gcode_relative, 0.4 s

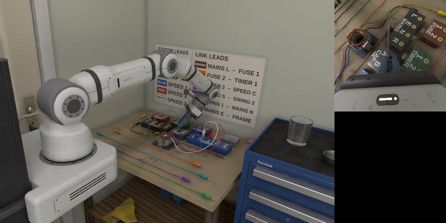R 692 -14 55, -39 47 -79, 77 64 0, 11. Base. Camera -376 -642 602, 78 52 -36, 56 -82 3

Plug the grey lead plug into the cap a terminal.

G91 G1 X0.0 Y-0.3 Z-4.9 A0.0 B0.0 C0.0 S0.0
